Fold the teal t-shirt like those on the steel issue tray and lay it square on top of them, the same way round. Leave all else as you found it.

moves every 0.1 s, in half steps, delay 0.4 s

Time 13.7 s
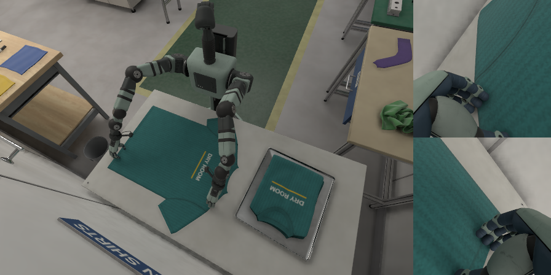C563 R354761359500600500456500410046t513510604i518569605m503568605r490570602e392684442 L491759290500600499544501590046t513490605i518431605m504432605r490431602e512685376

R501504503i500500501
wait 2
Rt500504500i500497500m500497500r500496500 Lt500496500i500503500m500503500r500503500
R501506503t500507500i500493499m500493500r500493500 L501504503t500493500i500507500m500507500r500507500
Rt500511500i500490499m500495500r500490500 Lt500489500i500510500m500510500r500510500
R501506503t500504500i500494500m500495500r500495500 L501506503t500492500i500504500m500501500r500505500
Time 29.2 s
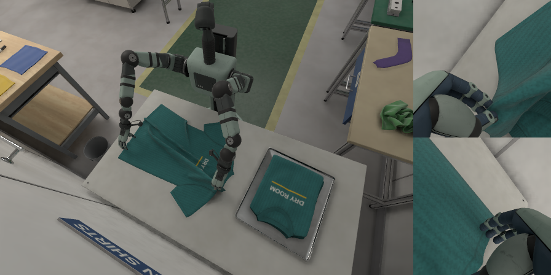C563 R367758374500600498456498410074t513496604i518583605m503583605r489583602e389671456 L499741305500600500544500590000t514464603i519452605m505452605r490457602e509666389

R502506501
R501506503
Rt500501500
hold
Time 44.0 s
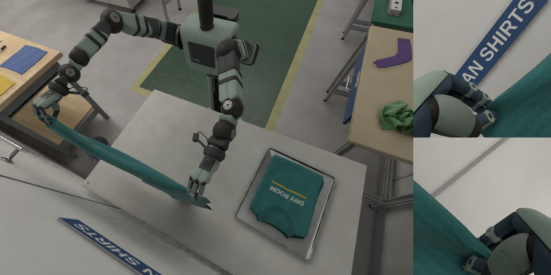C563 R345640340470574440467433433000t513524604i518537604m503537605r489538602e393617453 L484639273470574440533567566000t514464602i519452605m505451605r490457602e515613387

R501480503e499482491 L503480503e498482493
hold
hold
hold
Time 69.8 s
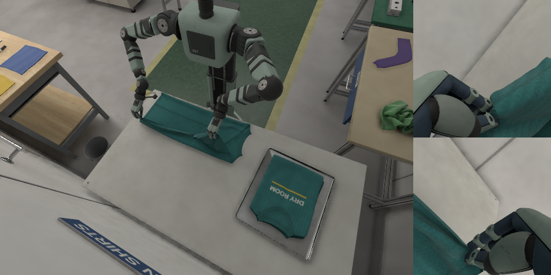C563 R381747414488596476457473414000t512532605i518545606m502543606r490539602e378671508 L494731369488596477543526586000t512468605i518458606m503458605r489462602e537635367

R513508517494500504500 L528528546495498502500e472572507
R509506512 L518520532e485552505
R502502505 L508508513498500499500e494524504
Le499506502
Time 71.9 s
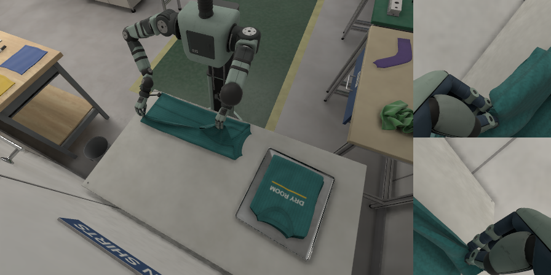C563 R383750420485594470458467416000t512533605i518545606m502543606r490539602e380673510 L502738385486594470542533585000t511468604i518458606m503458605r489462602e517650370

R494498481 L494500481 B490500500
R492498480 L494498481 B489500500
R490498480 L493498478 B488500500
R491498478e503514492 L491500478 B487500500
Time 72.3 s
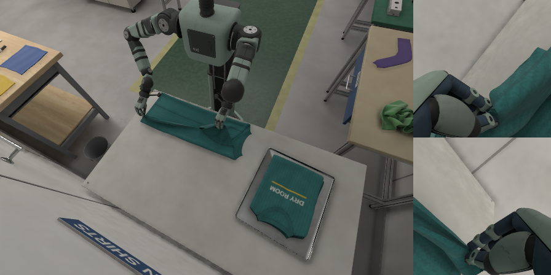C563 R383750420485594470458467416000t512533605i518545606m502543606r490539602e381674512 L502738385486594470542533585000t511468604i518458606m503458605r489462602e519647373

R492498476 L490500475 B486500500
R492498476 L490498475 B485500500
R488496473 L488498473 B484500500
R488498473 L488500473 B484500500
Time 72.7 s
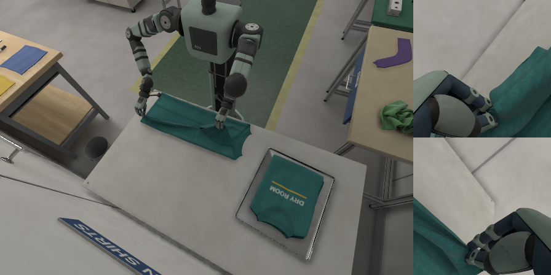C563 R383750420485594470458466416000t512533605i518545606m502543606r490539602e383676514 L502738385486594470542533585000t511468604i518458606m503458605r489462602e522644377

R487498472 L488500473 B483500500
R487498470 L487498470 B483500500
R489498471 L489498471 B483500500
R488496473 L488500473 B484500500
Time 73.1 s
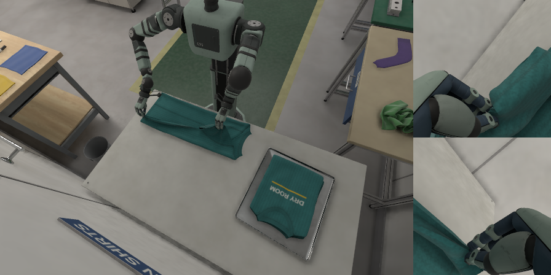C563 R383750420485594470458467416000t512533605i518545606m502543606r490539602e386678517 L502738385486594470542533585000t511468604i518458606m503458605r489462602e526641381

R488498473 L487500472 B484500500
R487498472 L488500473 B484500500
R488498473 L488498473499500502500 B484500500
R490496475e507514481 L490498475 B485500501
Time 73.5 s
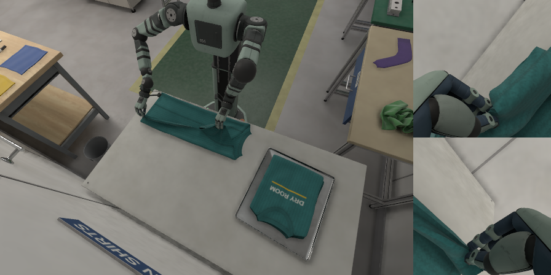C563 R383750420485594470458467416000t512533605i518545606m502543606r490539602e389680519 L502738385486594470542533585000t511468604i518458606m503458605r489462602e531638388

R490496475 L491498478 B486500501
R491500478 L492500476 B487500500
R493498478 L491500478e490496503 B488500500
R491498482 L492498480e488494504 B489500500
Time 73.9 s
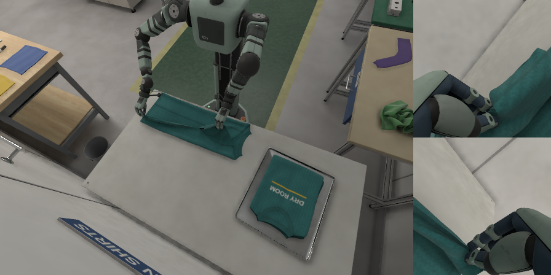C563 R383750420485594470458467416000t512533605i518545606m502543606r490539602e392682520 L502738385485594470542534585000t511468604i518458606m503458605r489462602e535637394

R493498483 L493498483e497496501 B490500500
R495498485 L495500485e500498500 B491500500
R496496488 L498500489 B492500500
R497498490 L499500491 B494500500
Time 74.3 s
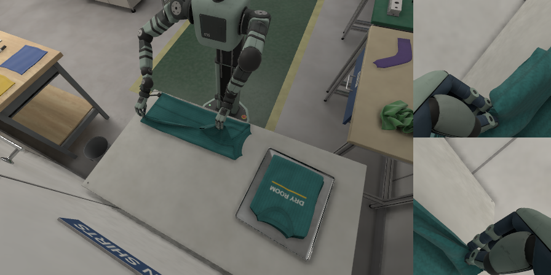C563 R383750419485594470458466415000t512533605i518545606m502543606r490539602e396684522 L502738385485594470541534585000t511468604i518458606m503458605r489462602e536635401

R500498494 L498498493 B495500500
R499498496 L498498495
B498500500
hold
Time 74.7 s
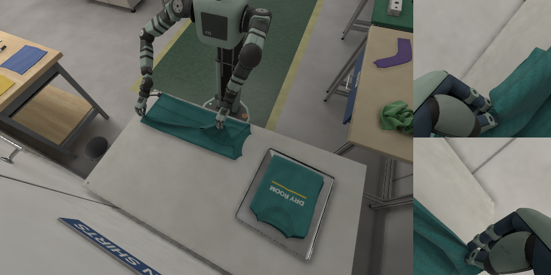C563 R383750420485594470458466416000t512533605i518545606m502543606r490539602e398685522 L503738385485594470541534585000t511468604i518458606m503458605r489462602e537635404

R502498501
hold
hold
hold
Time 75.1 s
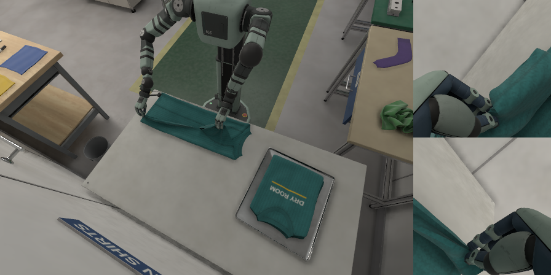C563 R383750420485594470458467415000t512533605i518545606m502543606r490539602e399685522 L502738385485594470541534585000t511468604i518458606m503458605r489462602e538634405

hold
R503498503497500501500 L503500503497500501500
R502498505494500504500 L506504508494500504500
R504500506487500506500 L508508513487500506500
R507502509482500509500 L509512516482500509500
R507502511480500510500 L514516522480500510500
R507502511477500511500 L515518524475500510500
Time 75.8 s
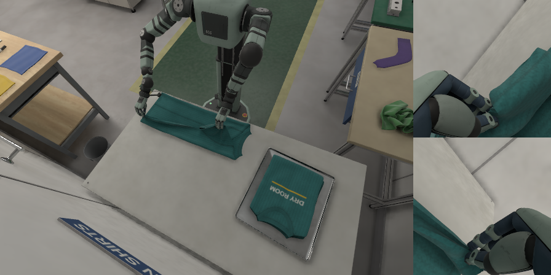C563 R383750420485594469458466416000t512533605i518545606m502543606r490539602e399685523 L503738385485594469541534584000t511468604i518458606m503458605r489462602e538635405

R507502511475500512500 L513522524475500512500
R509506512472500513500 L514524522475500512500
R509508512474500514500 L514526522475500512500
R509508512475500512500 L512528519475500512500
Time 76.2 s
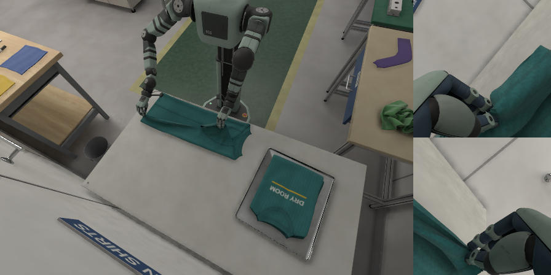C563 R384750421479588457461452421000t512533605i518545606m502543606r490539602e401689526 L505741389479587457539548579000t511468604i518458606m503458605r489462602e528645408

R507506511477500511500e534538495 L510526519477500511500
R507508509480500510500 L509522516480500510500
R506506508487500508500 L509516512487500508500
R504502506492500506500 L506508506492500504500
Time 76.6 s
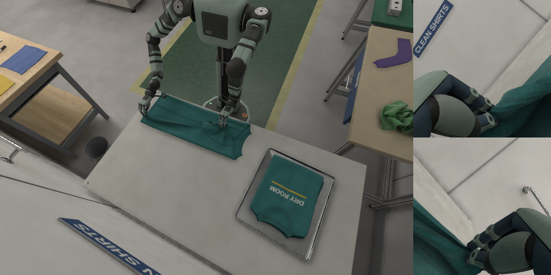C563 R385752423471575441467434433000t512533605i518545606m502543606r490539602e407695526 L507746393471575441533566567000t511468604i518457606m503458605r489462602e525662411

L503502503
hold
L501500503499500502500
hold
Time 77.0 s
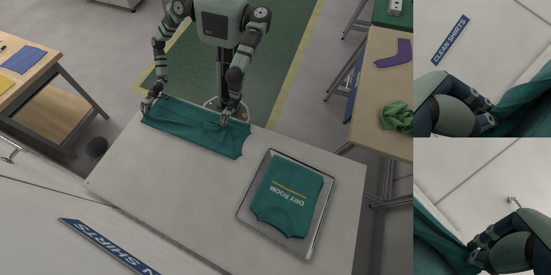C563 R385753424466566433471425441000t512533605i518545606m502543606r490539602e411700525 L508750395466566432529575559000t511468604i518457606m503457605r489462602e525671414

hold
hold
hold
hold
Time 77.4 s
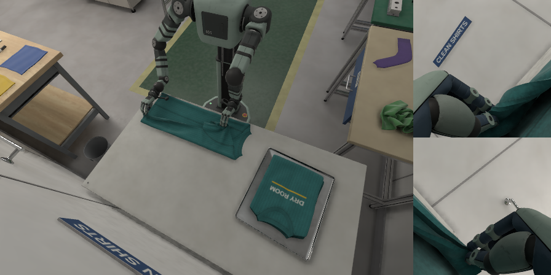C563 R385753425466564432472423442000t512533605i518545606m502543606r490539602e412701525 L508751396466564431528577558000t511468604i518457606m503457605r489462602e525672414

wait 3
L501500496501500498500
R502500501 L499500491503500499500
L496502488505500498500
R502500501 L495502485505500498500
R502500501 L496502488505500498500
L497502490
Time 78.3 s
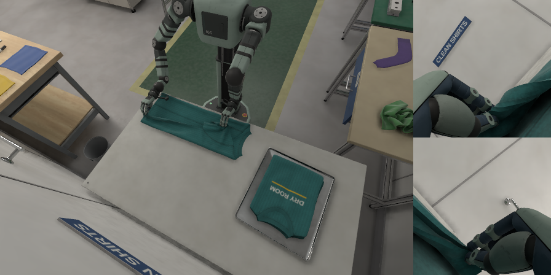C563 R385753425466564432472423442000t512533605i518545606m502543606r490539602e412701525 L507751395466565432529576558000t511468604i518457606m503457605r489462602e525672414

hold
hold
hold
hold
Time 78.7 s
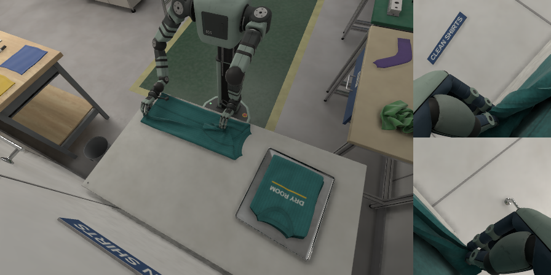C563 R385754424466564432472423442000t512533605i518545606m502543606r490539602e412701524 L506752392468568434530573561000t511468604i518457606m503457605r489462602e525670413

R503498503t506537477i497476487 Lt506465479i497523487
R504496506t503524488i498487494m501496496r499507501 L503496503t504477489i498512494m500503497r499493501
R506496508t501500498i499504499m501510500r499516501 L504496506t502500498i499494499m500490499r499484501
R506496508t500486500i500514499m501515500r499518500 L504496506t502513500i501485500m500487500r499478501
Rt501484500i500515499m501514499r501512500 Lt503516501i503482500m501486500r500486499
Rt500485500m501510499r501508499 Lt501515501i502486499m500489500r501493499
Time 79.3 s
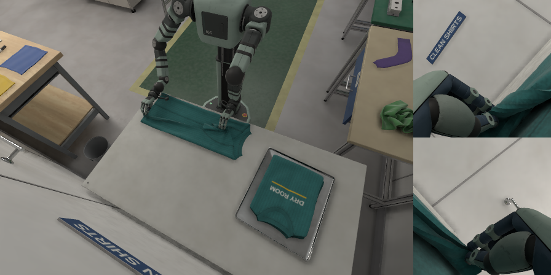C563 R386753425466564432472423442000t512533605i518545606m502543606r490539602e412701524 L506752392468568434530573561000t511468604i518457606m503457605r489461602e525669413

Rt500494500i500504500m500504500 Lt500506500i500495499m500495500r501498499
Rt500499500m500501500 Lt500501500
Li500502500
Rr500501500 Li500501501
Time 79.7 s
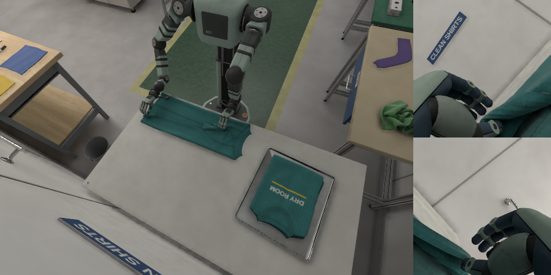C563 R386753426466564432472423442027t513520604i518560605m503559605r490557603e412701526 L506751392468568434530573561028t513481604i518440605m504441605r489441603e525669413

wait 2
R506496506 L504498506502500501500
R510494514501500498500 L508496513503500499500
R514492526503500499500 L513490524505500498500
R517488536505500498500 L517484531508500496500
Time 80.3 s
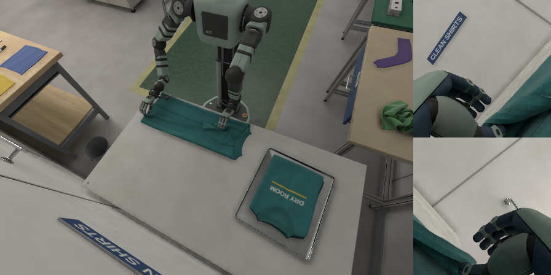C563 R386753426466564432472423442029t513519604i518560605m503560605r490560602e412701525 L506751392468568434530573561030t513482604i518440606m503440605r489440602e525669413

R517480536508500496500 L515476529510500495500
R515472529513500494500 L512470521513500494500
R512464521515500493500 L508464513517500493500
R508460513518500491500e471454528 L506462508518500491500
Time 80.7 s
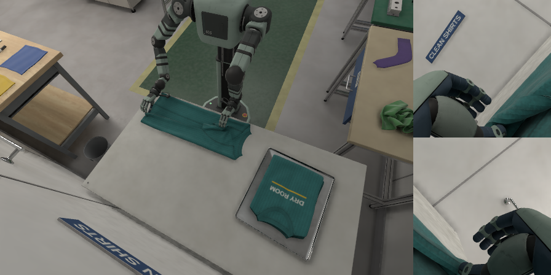C563 R388752430466566432471425441029t513519604i518560605m503560605r490560602e411699528 L508750396468570436531571563030t513482604i518440606m503440605r489440602e525668413

R507462511517500493500 L506464506516500491500
R509466510515500495500 L506468506515500495500
R506476506510500495500 L504476506510500497500
R503484503506500496500 L503486503505500498500
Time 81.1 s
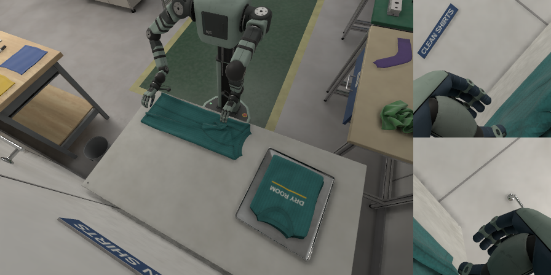C563 R391746436470574439467432434029t513519604i518560605m503560605r490560602e405691535 L510743400472578444535562570030t513482604i518440606m503440605r489440602e525660411

L502494501
hold
hold
L502500501503500499500t500502500i500498500m500498500r500498500
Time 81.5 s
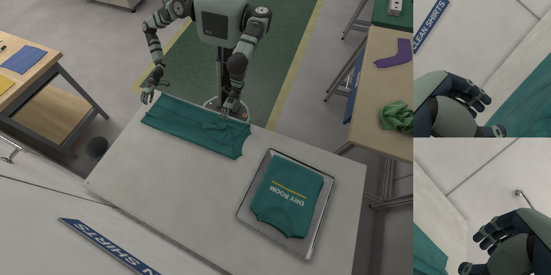C563 R392741437473580447464441428029t513519604i518560605m503560605r490560602e400683539 L511738402476584452537554576030t513482604i518440606m503440605r489440602e526648408

L502500501508500496500t500505500i500495500m500495500r500494500
L499498497513500494500t500508500i500492500m500491500r500491500
L498500493518500491500t500510500i500490500m500490500r500489500
L496502492522500491500t500511500i500489500m500489500r500489500
L496502492525500490500t500512500i500489500m500489500r500489500
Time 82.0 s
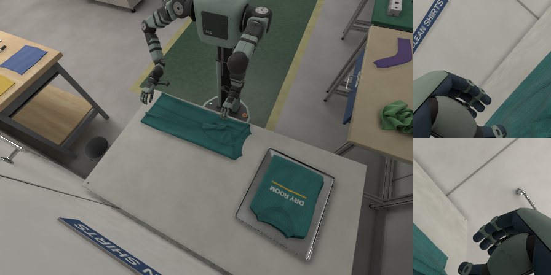C563 R392740437474581447464441428029t513519604i518560605m503560605r490560602e400682540 L511738402477586454538552577031t513483604i518439606m503439605r489439602e527646408

L496500494525502488500t500512500i500489500m500489500r500489500
L493500495525502488500t500512500i500490500m500489500r500489500
L492500493527502488500t500509499i500492499m500491500r500492500
L496498488525500488500m500495500e608538500
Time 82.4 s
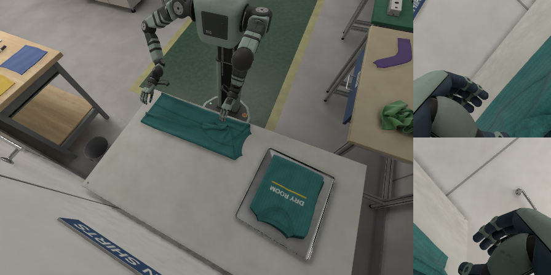C563 R392740437474581447464441428029t513519604i518560605m503560605r490560602e400682540 L510738401483593466541537583055t513494605i518426606m503426605r489426603e536638405

L496498488525500488500e545516503
L495500490525500488500
L493502491526500486500
L492502493526500486500
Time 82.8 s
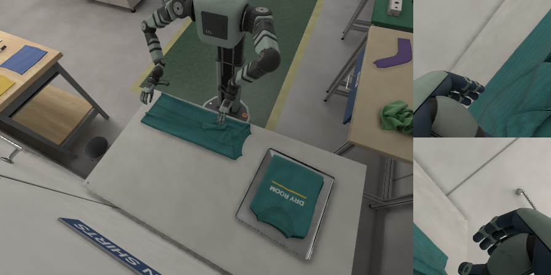C563 R392740437474581447464441428029t513519604i518560605m503560605r490560602e400682540 L508739400491598483544519588080t513507604i518415605m503415605r489414603e560641402

L494502494525500488500
L496504492525500488500
L496518492525500488500
L498532495525500488500
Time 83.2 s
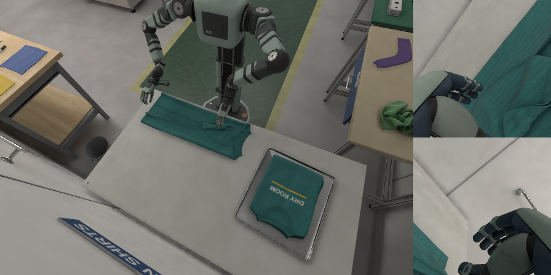C563 R392740437474581447464441428029t513519604i518560605m503560605r490560602e400682540 L507739398503600505544494589081t513509604i518413605m503413605r489413603e563640402

L498542499523500489500
L500542500520500490500
L502534501515500495500
L502520501508500496500
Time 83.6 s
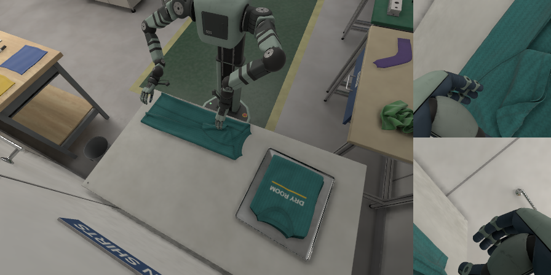C563 R392740437474581447464441428029t513519604i518560605m503560605r490560602e400682540 L507742397512596524542473586081t513509604i518413605m503413605r489413603e559641402

L502508501
hold
L502500501
hold
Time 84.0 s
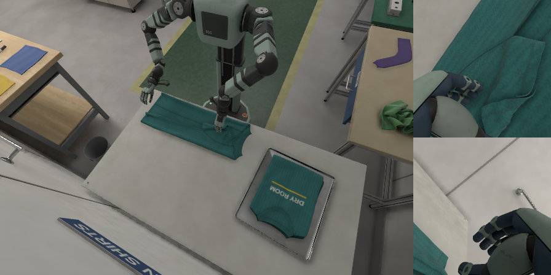C563 R392740437474581447464441428029t513519604i518560605m503560605r490560602e400682540 L506750397518591537540459582081t513509604i518413605m503413605r489413603e555645402

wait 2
L506498508
L509498516
L514498526e513504500
L516500533e514506496
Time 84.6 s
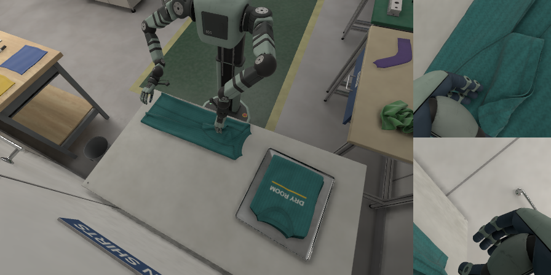C563 R392740437474581447464441428029t513519604i518560605m503560605r490560602e400682540 L506751397519591538540458581081t513509604i518413605m503413605r489413603e554646402

L517500538
L517500536
L513500528
L512500521
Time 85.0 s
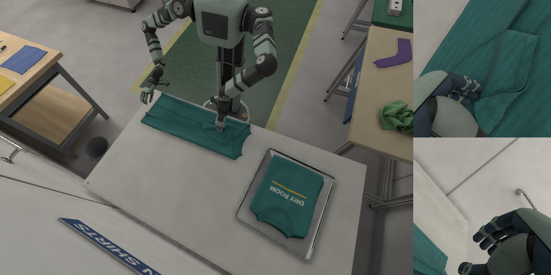C563 R392740437474581447464441428029t513519604i518560605m503560605r490560602e400682540 L508751401519591538540458582081t513509604i518413605m503413605r489413603e556646402

hold
L503498503
hold
hold
